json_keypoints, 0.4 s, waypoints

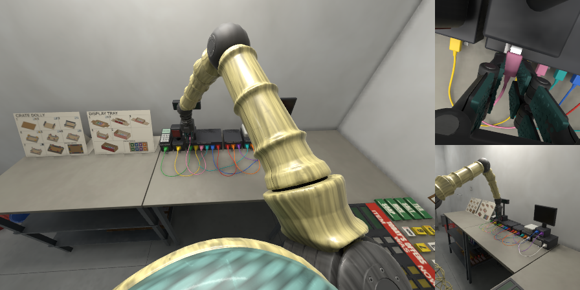R 892 -223 129, 4 -2 -100, -41 -91 0, 17. Base. Head -27 42. Camera 125 -39 763, 66 -34 -67, -46 -89 0
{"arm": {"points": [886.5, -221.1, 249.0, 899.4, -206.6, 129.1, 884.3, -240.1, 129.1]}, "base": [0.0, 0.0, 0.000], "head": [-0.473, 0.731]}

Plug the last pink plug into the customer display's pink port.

{"arm": {"points": [897.2, -225.9, 248.9, 906.8, -219.0, 129.0, 898.5, -237.5, 129.0]}, "base": [-0.1, 0.0, 0.000]}
